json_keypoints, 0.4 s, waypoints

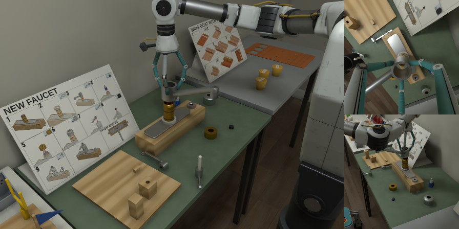R 581 -177 213, -6 0 -100, 51 -86 -3, 50, tips 0 -31 198, 26 16 198, -27 16 199. Base. Camera -18 521 718, 53 -64 -56, -77 -64 0
{"arm": {"points": [587.8, -177.2, 333.1, 563.5, -147.0, 214.4, 598.8, -206.8, 212.3], "thumb": [0.0, -31.0, 198.2], "index": [26.4, 15.7, 198.5], "middle": [-27.4, 16.0, 199.0]}, "base": [0.0, 0.0, 0.000]}

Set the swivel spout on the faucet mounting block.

{"arm": {"points": [589.5, -174.1, 319.6, 568.7, -151.6, 200.4, 596.5, -198.8, 199.2], "thumb": [0.0, -1.5, 189.1], "index": [-11.6, -9.2, 182.5], "middle": [12.6, -9.0, 181.0]}, "base": [0.0, 0.1, 0.000]}
